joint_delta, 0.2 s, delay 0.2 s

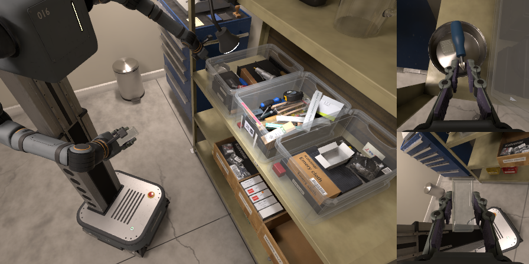R joints -32 2 124 61 -91 135, 255 -25 224, -2 86 -52, 72 -34 -60, 34. L joints -33 62 72 29 -24 -107, 322 702 103, 38 46 -80, 81 -58 4, 15. Torso joints 909. Camera 713 -482 907, -25 62 -75, 93 36 -1

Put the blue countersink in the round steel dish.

R500500500500500500466 L632399375542516304485
